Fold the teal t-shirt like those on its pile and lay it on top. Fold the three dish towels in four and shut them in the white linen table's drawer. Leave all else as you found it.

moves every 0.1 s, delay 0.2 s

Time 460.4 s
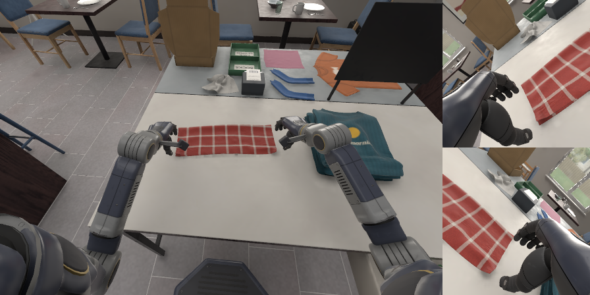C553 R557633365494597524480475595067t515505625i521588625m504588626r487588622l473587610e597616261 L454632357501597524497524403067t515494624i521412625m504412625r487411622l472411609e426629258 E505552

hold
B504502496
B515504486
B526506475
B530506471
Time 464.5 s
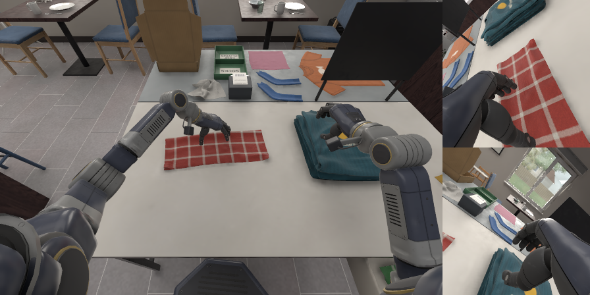C553 R580604352497587548494452587049t515516624i521579625m504581626r487581622l472584609e599618244 L493643370502600501402503479091t515506624i521400625m504401625r487400622l473403606e425602302 E505552

hold
R500499499
hold
hold
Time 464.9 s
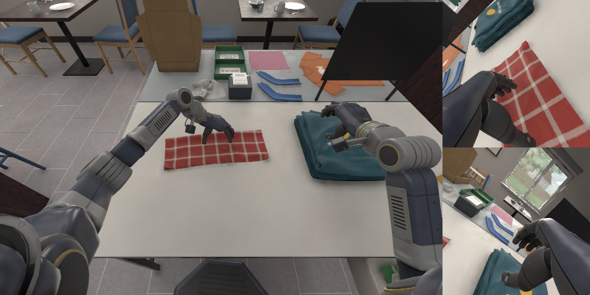C553 R582602352497587550495450586052t515514624i521580625m504580625r487581622l472583609e599618243 L495645370501600500401501488092t515507624i521400625m504400625r487400622l473404606e428601305 E505552

L499499499
hold
hold
L500498498
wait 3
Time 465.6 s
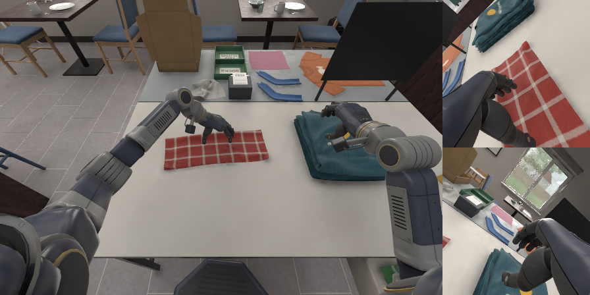C553 R582602352498587550495450587052t515513624i521580625m504580625r487581622l472583609e599618243 L495644370501600500401501488092t515507624i521400625m504400625r487400622l473404606e428601305 E505552

L499503500
L499507500
L500511499e501500500
L499513499
L498514500
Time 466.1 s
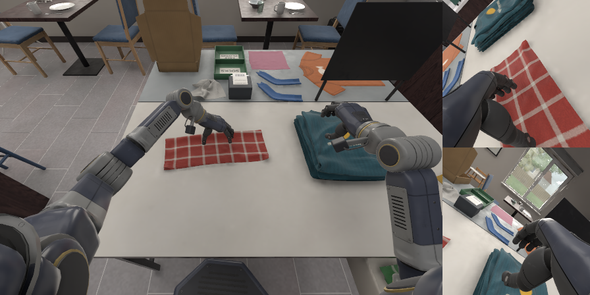C553 R582602352498587550495450587052t515513624i521580625m504580625r487581622l472583609e599618243 L495646370501600500401501488092t515507624i521400625m504400625r487400622l473404606e428601305 E505552

L499514500
L499511500
L499508500500500501500
hold
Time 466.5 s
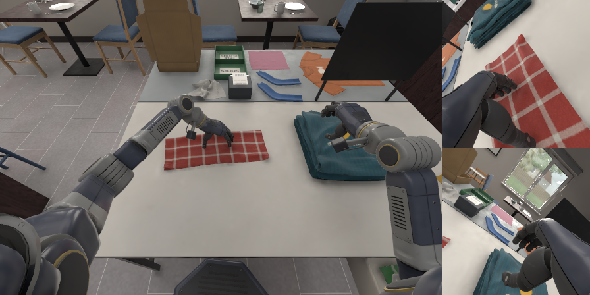C553 R582603352498587550495450587052t515513624i521580625m504580625r487581622l472583609e599618243 L495652370501600500401501488092t515507624i521400625m504400625r487400622l473404606e429602304 E505552

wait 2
Lt500498500i500501500m500501500r500503500l499499500
Lt500490502i500504501m500503501r500506500l499501501
Lt500481503i500509502m500506501
Lt501477502i500511502m500507501l500502501
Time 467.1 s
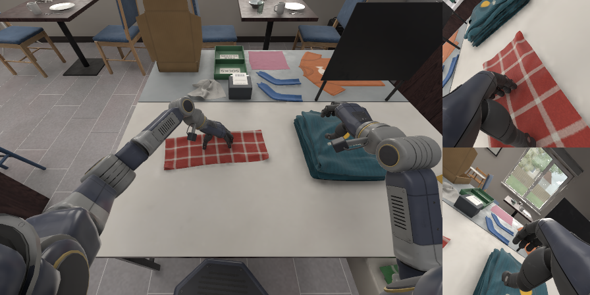C553 R582603352497587550495450587052t515513624i521580625m504580625r487581622l472583609e599618243 L495654371501600500401501488092t515507624i521400625m504400625r488401622l473404606e430603304 E505552

Lt501481501i500509501m500506500
Lt501486499i500506500r500501500
Lt501490499i500505500m500503500r500503500l500501500
Lt501491498i500505499m500504499r500504500l500503501
